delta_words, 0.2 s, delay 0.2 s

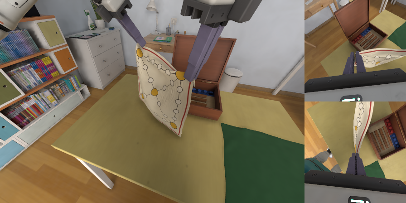R 96 138 254, -10 98 14, 81 0 58, 2. L -42 121 468, 50 79 35, 58 0 -82, 8. Base. Head 0 42. Camera 433, 0 67 74, 100 0 0

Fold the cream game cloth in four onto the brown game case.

R left 7 down 15 near 5 tipaway 0 close 2 L left 7 down 18 near 5 tipnear 2 tipleft 3 close 3 B500500500
